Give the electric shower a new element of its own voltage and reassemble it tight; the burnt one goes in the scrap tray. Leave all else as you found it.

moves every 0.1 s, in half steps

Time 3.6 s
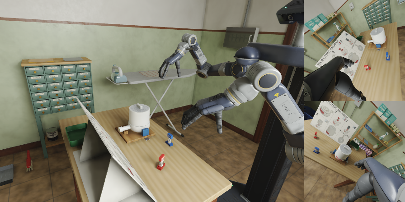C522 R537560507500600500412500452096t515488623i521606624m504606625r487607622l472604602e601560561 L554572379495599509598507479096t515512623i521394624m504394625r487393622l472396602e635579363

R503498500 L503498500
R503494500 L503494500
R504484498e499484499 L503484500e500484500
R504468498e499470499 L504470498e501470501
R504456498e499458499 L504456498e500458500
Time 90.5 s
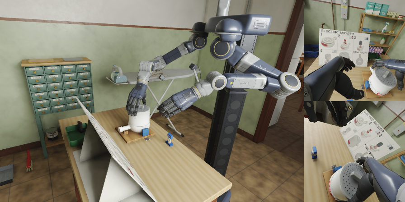C522 R495597461501600500467500406096t513477617i522617617m504618618r488619614l472613596e518553562 L528578431449573546568501573076t515499624i521408626m504407626r488408622l473406607e650547433

R501504501500498500500
R503500503
hold
hold
Rt500502502i500496503m500496503r500496503l499492506
Rt500511507i500488507m500488507r500488507l499490507
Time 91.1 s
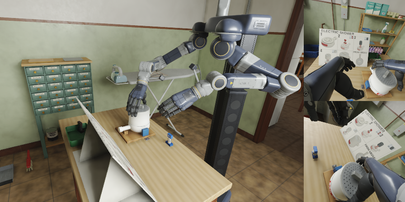C522 R495598461501600500468501405096t515476617i521617618m504618619r488618615l472611598e519553562 L528578431449573546568501573076t515499624i521408626m504407626r488408622l473406607e650547433

Rt500512507m500488507r500488507
Ri500493504m500489504r500494503
Rt500504501i499499500m500495501r500495501
Rt500515505i499491503m500499500r500495500
Rt501530508i499482506m500495501
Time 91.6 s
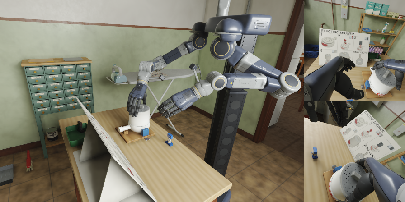C522 R495598460501600500468500405096t515480620i521614621m504607625r488605621l472602603e519553561 L528578431449573546568501573076t515499624i521408626m504407626r488408622l473406607e650547433

Rt501544507i499474507m500491501
R500504506500502500500t501549506i499474506m500490501
R500506503500514500500t501548506i499474506r500496501
R500508503501530501500t501545506i499475506r500495501
R499508501503556500500t501545505i498474506
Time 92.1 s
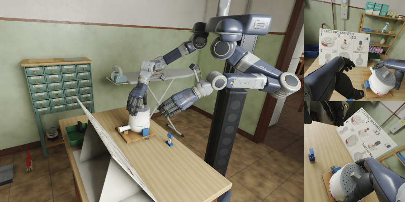C522 R495597460500600499458499409096t515483621i522611622m504606625r488603621l472602603e519554561 L528578431449573546568501573076t515499624i521408626m504407626r488408622l473406607e650547433

R497510503503578500500e510512471
R497510503501572501500e510508466
R499508504503554500500
R497508506503544500500
R497510506503538500500t505544506i498476506
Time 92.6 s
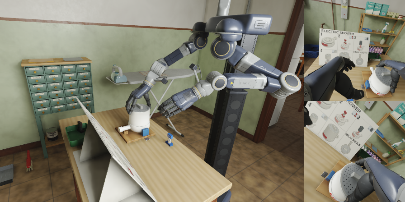C522 R495597460500600499419499441096t512483621i523611622m504606625r488603621l472602603e522556554 L528578431449573546568501573076t515499624i521408626m504407626r488408622l473406607e650547433

R497510506503534500500
R499510507503530497500t507544506i497477505
R498510509503528497500t512543507i495478505
R496510510503528500500t515538507i493482504m498492500r500494501
R496512513503522500500t516532507i493486503m498493500
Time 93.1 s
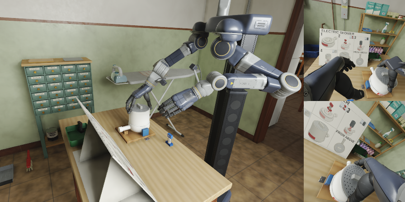C522 R495596459500600499407499463096t508483620i526607624m505606625r488604621l472602603e523556548 L528578431449573546568501573076t515499624i521408626m504407626r488408622l473406607e650547433

Rt518529507i492489502m497494500
Rt519529507
Ri491489503
Rt501522505i496493502m499495501r500495501
Rt498507502i498497501m500498500r500498501
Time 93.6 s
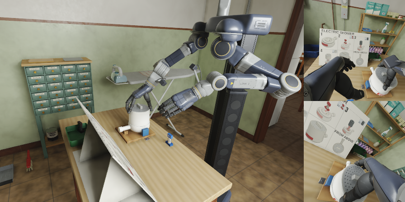C522 R495596458500600498406499465096t524486622i524607624m504606625r487604621l472602603e523556548 L528578431449572546568501573076t515499624i521408626m504407626r488408622l473406607e650547433

R496512519t496498499i501501499m500501500r500501500l500501500
R496510516t497497499i500503499m500502500r500502500l500502498
R498506514t497496498i499504498m500503499r500503500l500503498
R499492513501502499500t498496498i497505498m500504498r500504499l499507496
R500472508501496499500t496493495i497510493m500511493r500510495l500512491e489484503
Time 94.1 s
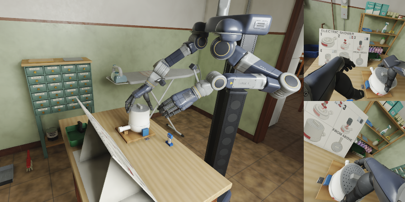C522 R494596460500600499406500467096t521479620i526611622m504610624r487607621l472604603e523556548 L528578431449573546568501573076t515499624i521408626m504407626r488408622l473406607e650547433

R502446507501490499500t497490492i497513489m500511492r500514491e480476506
R503428508500484500500t495494495i497513491m500509494e479474511
R510428528500478500500t496498498i497504497r500507495e481482532
R513436550500476500500t498501500i498499501l500504497
R517450570500476500500i499496502
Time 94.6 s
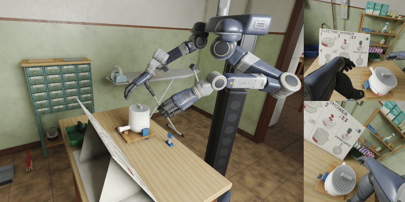C522 R495581464500600500411500454096t515472614i521624613m504621616r487621612l473611597e518551555 L528578431449573546568501573076t515499624i521408626m504407626r488408622l473406607e650546433

R519462580500476500500l499504497
R517474570501480499500l499505496
R515484552501484499500e503502549
R510492528
hold
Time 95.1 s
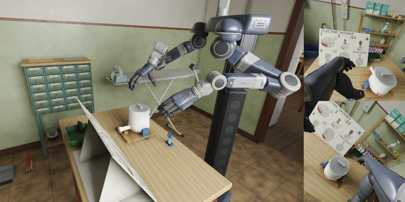C522 R499573481500600500421500439096t515473614i521621615m504621616r487622612l472617593e519553570 L528578431449573546568501573076t515499624i521408626m504407626r488408622l473406607e650546433

hold
R501498501
hold
hold
hold
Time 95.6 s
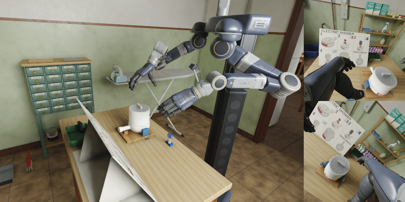C522 R499573481500600500421500439096t515473614i521621615m504621616r487622612l472617593e519553570 L528578431449573546568501573076t515499624i521408626m504407626r488408622l473406607e650546433

hold
hold
hold
hold
hold
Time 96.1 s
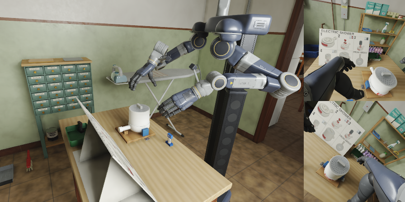C522 R499573481500600500421500439096t515473614i521621615m504621616r487622612l472617593e519553570 L528578431449573546568501573076t515499624i521408626m504407626r488408622l473406607e650546433

done
